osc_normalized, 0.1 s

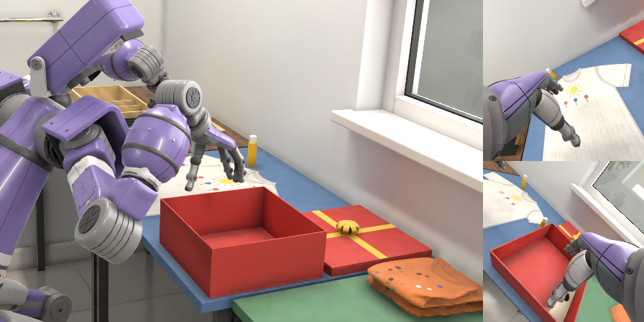R 262 -406 204, 0 0 -100, 100 0 0, 96, tips 15 -12 123, 21 106 124, 4 106 125, -13 107 122. L 489 -10 173, 0 0 -100, -100 0 0, 96, tips 15 12 123, 21 -106 124, 4 -106 125, -13 -107 122. Base. Camera -731 -1548 753, 65 69 -32, 74 -67 6

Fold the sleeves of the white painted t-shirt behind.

[0.000, 0.000, 0.000, 0.000, 0.000, 0.000, -1.00, 0.000, 0.000, 0.000, 0.000, 0.000, 0.000, 0.000, 0.000, 0.000, 0.000, 0.000, 0.000, 0.000, 0.000, 0.000, 0.000, 0.000, 0.000, -1.00, 0.000, 0.000, 0.000, 0.000, 0.000, 0.000, 0.000, 0.000, 0.000, 0.000, 0.000, 0.000, 0.084, -0.012, 0.062]
